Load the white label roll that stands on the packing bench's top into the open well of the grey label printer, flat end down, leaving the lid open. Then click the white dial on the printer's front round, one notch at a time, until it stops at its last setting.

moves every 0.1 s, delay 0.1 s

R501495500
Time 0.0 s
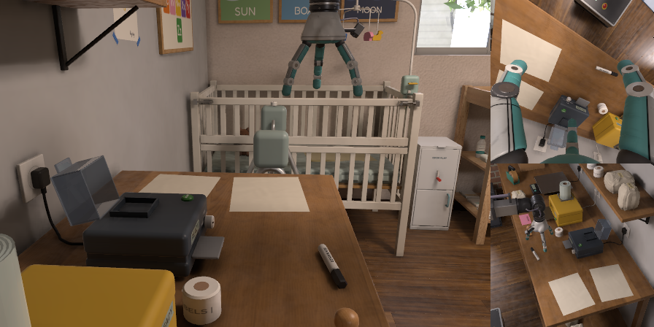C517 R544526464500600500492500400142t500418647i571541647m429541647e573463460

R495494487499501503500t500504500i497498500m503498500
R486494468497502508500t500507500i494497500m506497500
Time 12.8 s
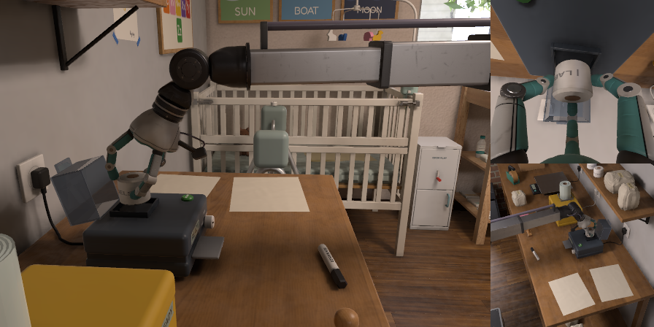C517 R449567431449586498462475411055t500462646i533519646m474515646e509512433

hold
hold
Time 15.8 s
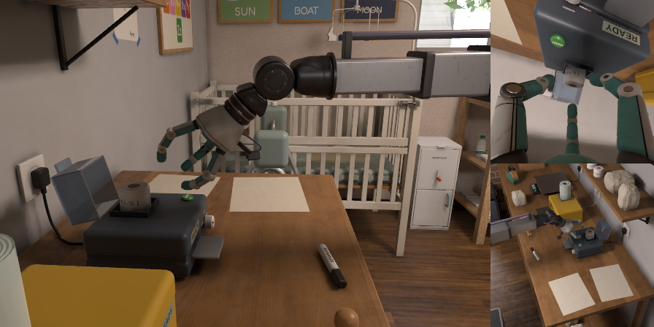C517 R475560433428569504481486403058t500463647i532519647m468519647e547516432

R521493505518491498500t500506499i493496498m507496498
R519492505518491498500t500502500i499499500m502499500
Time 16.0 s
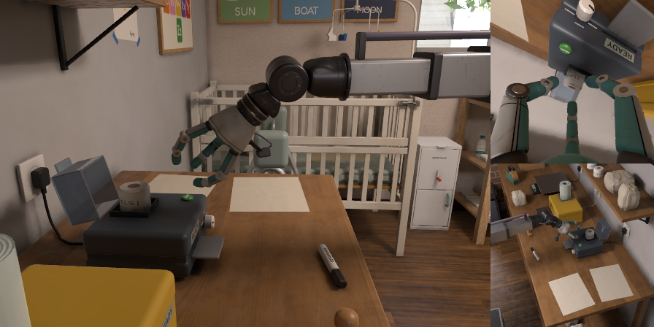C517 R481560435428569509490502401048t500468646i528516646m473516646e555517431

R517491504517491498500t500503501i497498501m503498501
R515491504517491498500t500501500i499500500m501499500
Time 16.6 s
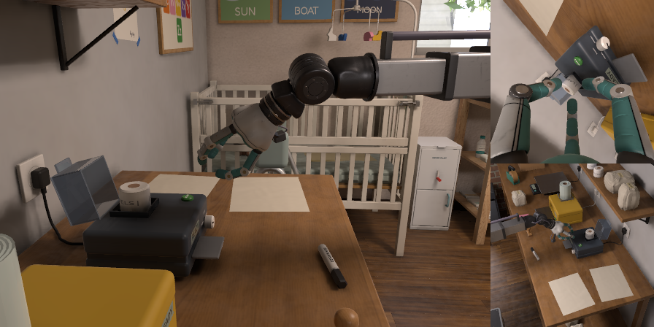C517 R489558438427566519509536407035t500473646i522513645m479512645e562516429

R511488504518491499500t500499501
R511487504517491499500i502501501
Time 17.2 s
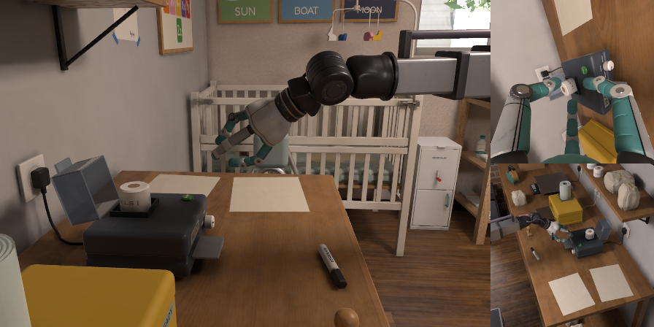C517 R495554441425560527526565428039t500472647i524514646m476514646e569516427

hold
R501495500500500500500
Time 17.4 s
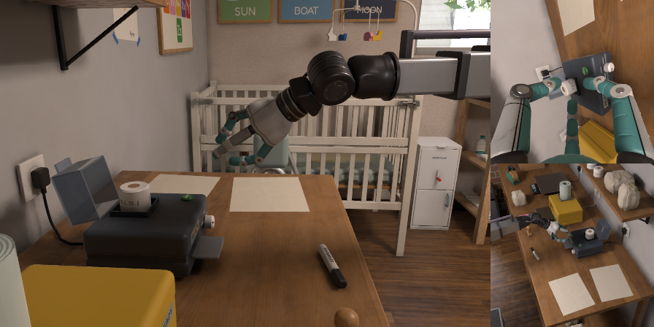C517 R495554441424559528526566429039t500472647i524514646m476514646e570516427

hold
hold
R501498500e486504500
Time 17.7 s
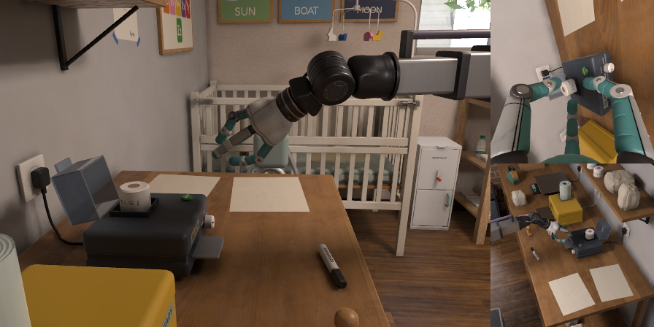C517 R495554441425560528526566429039t500472647i524514646m476514646e570516427

R501504500e486510500
R501511500e486516500
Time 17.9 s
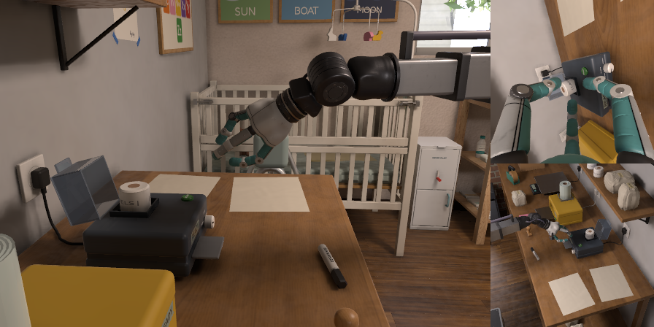C517 R495555441424559528526566429039t500472647i524514646m476514646e570517427

R501516500e485520501
R501521500e484523501
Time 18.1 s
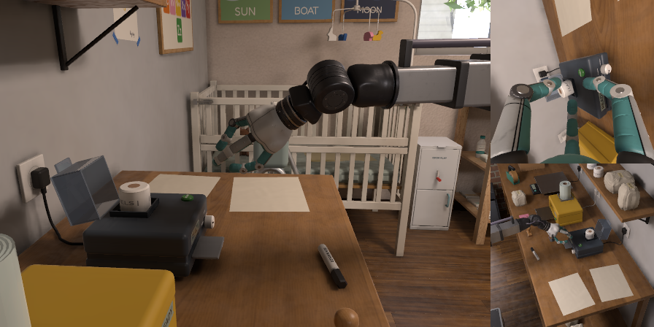C517 R495559441424559528526566429039t500472647i524514646m476514646e570520427

R501524499e483523501
R501522499e484523501
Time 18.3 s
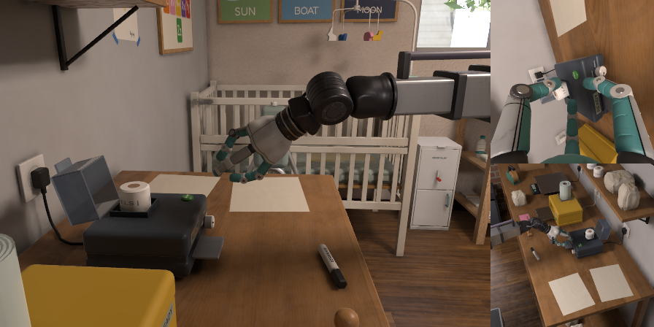C517 R495564441425560527527565429039t500472647i524514646m476514646e569525427

R501521500e485522501
R501521500e485522501
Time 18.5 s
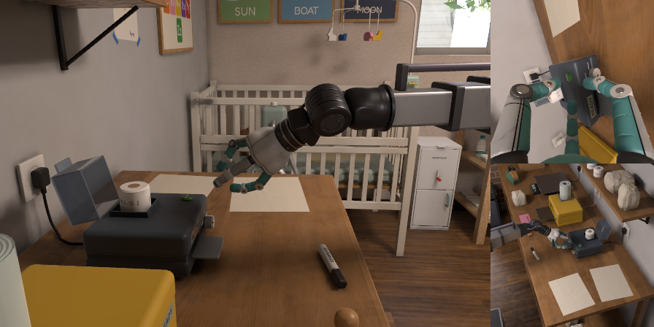C517 R495570441425561527527565429039t500472647i524514646m476514646e569530427

R501520500e485522501
R501520500e486522501
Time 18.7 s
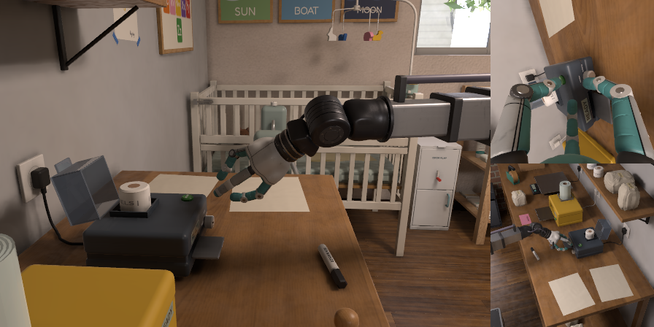C517 R495575441425561527527565429039t500472647i524514646m476514646e569535427

R501520500e486522501
R501520500e486522500
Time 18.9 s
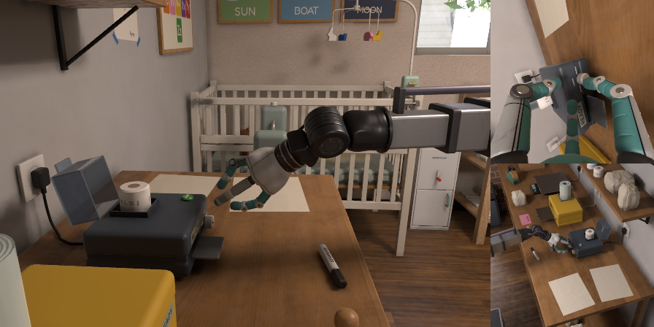C517 R495580441425561527527565429039t500472647i524514646m476514646e569540427

R501520500e486522500
R501520500e486522500
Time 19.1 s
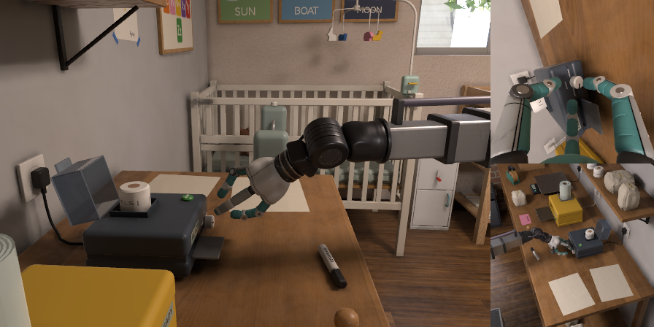C517 R495585441425561527527565429039t500472647i524514646m476514646e569545427

R501517500e487522500
R501512500e489521500
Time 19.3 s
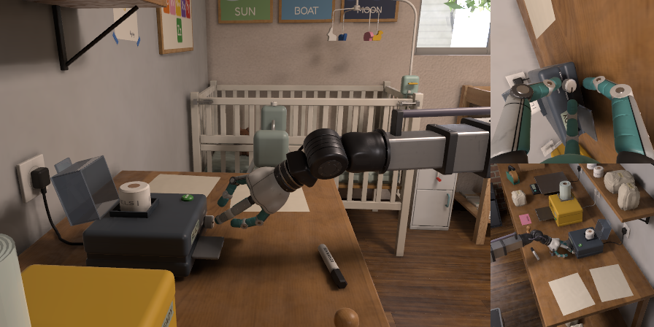C517 R495590441425561527527565429039t500472647i524514646m476514646e569550427

R501504499e488512500
hold
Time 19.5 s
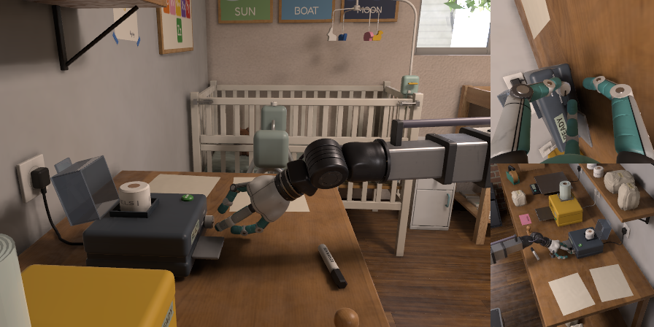C517 R495593441424559528526566429039t500472647i524514646m476514646e569555427

hold
hold
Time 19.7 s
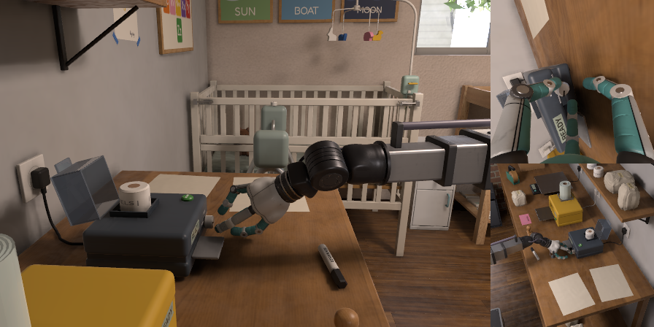C517 R495593441424559528526566429039t500472647i524514646m476514646e569555427

hold
R493495500507501497500t500501499m501500500
R485495501513502494500
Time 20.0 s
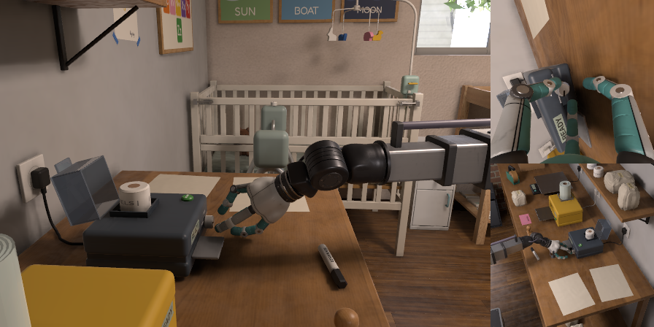C517 R495593441425559528526566430039t500472647i524514646m476514646e568555426

R484495500512503494500
R490495501508502496500
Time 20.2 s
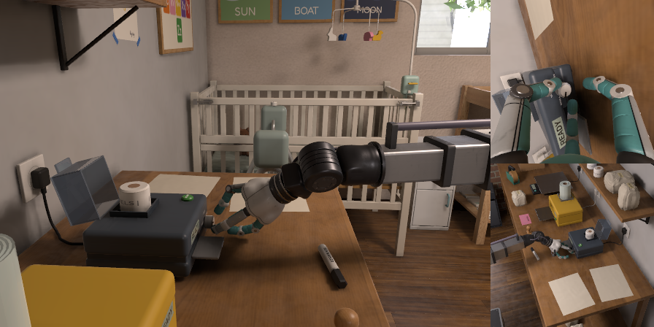C517 R492593441427560534528571436039t500473646i524514646m477514646e564555424

R496494500504501498500
hold
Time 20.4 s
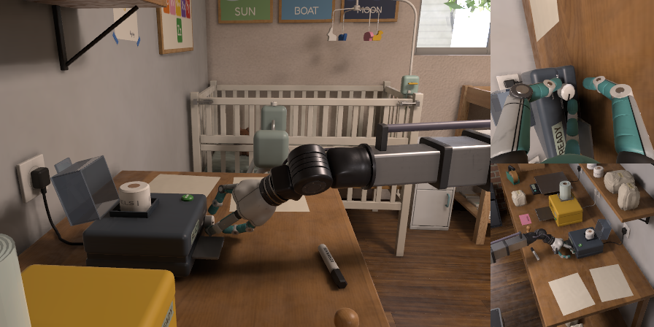C517 R489593441430560539529574440038t500473646i524514646m477514646e560555421

hold
hold
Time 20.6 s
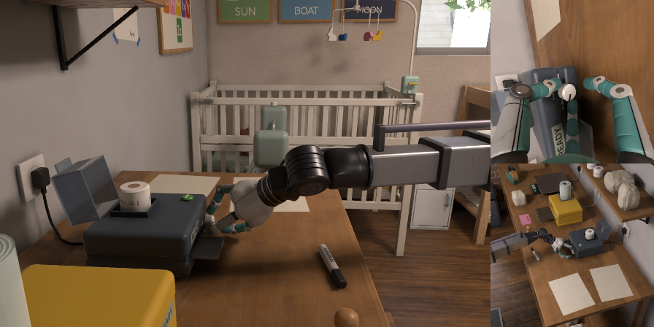C517 R489593441430560540530575440038t500473646i524514646m477514646e560555421

hold
Rt500502500i498499500m502498500
Rt500506500i495497500m503498500
Rt500509500i492495500m503498500
Rt500504500i496498500m504498500
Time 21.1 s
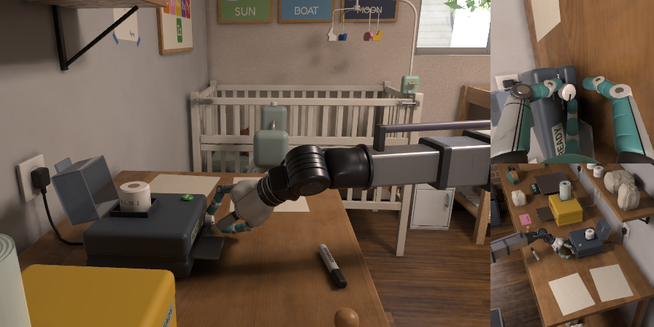C517 R489593441430560540530575440035t500475646i522513646m478513646e560555421

Rt500499500i496498500m504498500
Rt500504498i496498498m504497498
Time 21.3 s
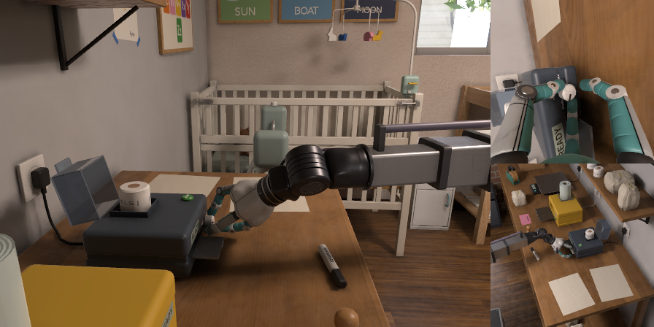C517 R489593442430559540529575440028t500479647i518510646m479512646e560555421

Rt500511496i488493494m512492494
Rt500512495
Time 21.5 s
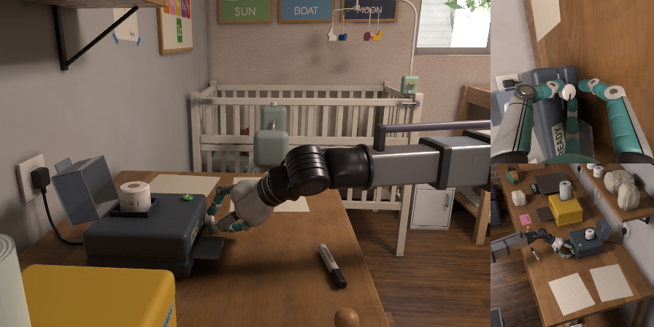C517 R489593441430559540530575440026t500478646i516509646m481512646e560555421

R501495501497499501500t500509497i494496497m509494496
R502496501491498504500t500510496i497498498m511492494
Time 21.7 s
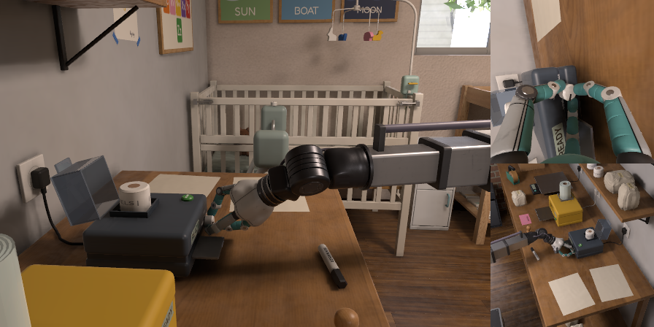C517 R489593441430559540529574440018t500480646i508505642m482512646e560555421

R502496502485498507500t500512495i497498498m513490493
R502496502483498507500t500514494i494497497m515489492
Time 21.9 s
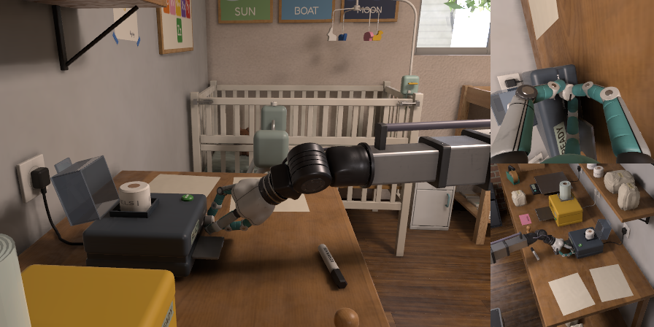C517 R489593441427560534528571435018t500480646i507504641m482512646e561555423

R502496502482498506500t500516493i493496496m517487490
R501495501482499504500t500517492i493496495m519486488
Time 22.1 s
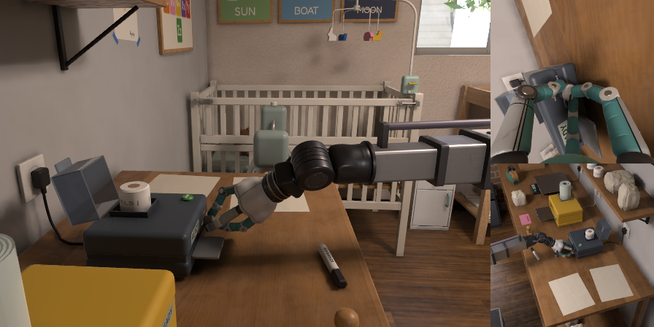C517 R489594442423559523525561425016t500480646i505503640m482512646e564556430

R501495501482500503500t500518491i492495495m520485487
R501496501481500503500
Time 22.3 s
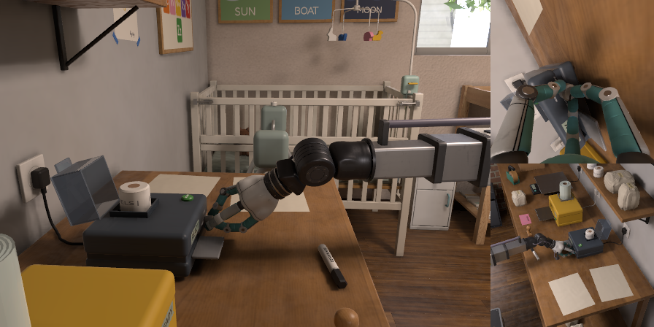C517 R489593441422560515524552418015t500480646i504503639m482512646e565555434

R501496502481500503500i494496496
R501495502481500502500
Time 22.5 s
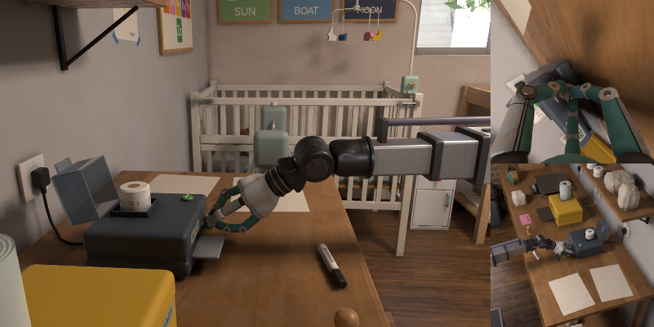C517 R489594441420560507523541411014t500480646i504502639m482512646e566555438

R501495501481499500500
R501495501481499499500i496497498m520484487
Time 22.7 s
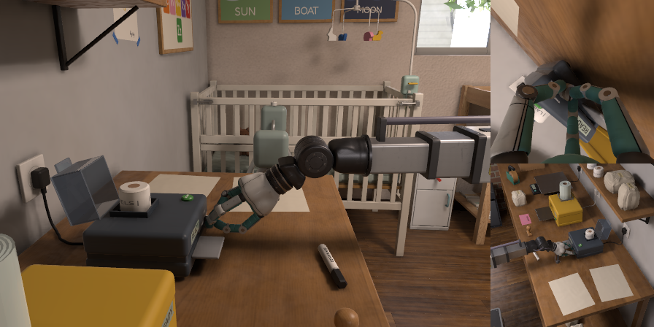C517 R489594441420560501523532408014t500480646i503502638m482512646e566555440

R501495501481499498500
R501495502482499497500
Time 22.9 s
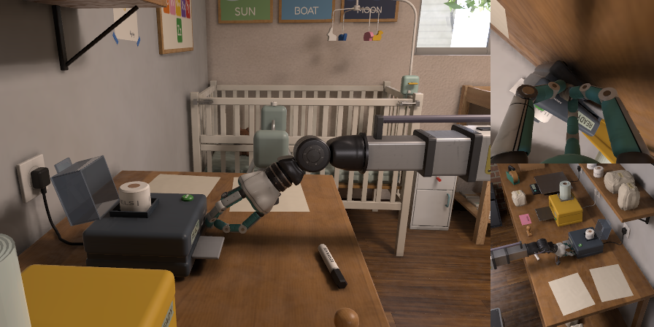C517 R489594441420560490524515404014t500480646i503502638m482512646e566555447

R501495502482498496500
R501495502482498496500m520483486
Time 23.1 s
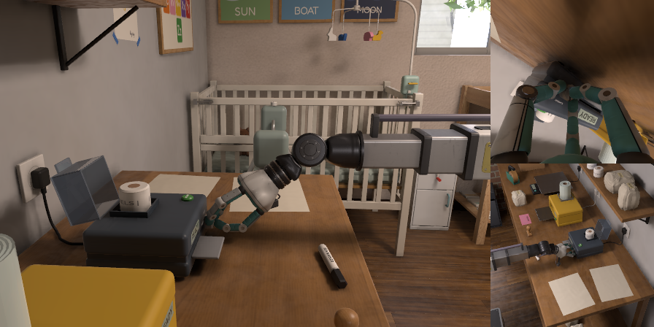C517 R489593441421560484524506403014t500481646i503502638m482512646e565555449

R501494502482497495500
R501494502483495494500
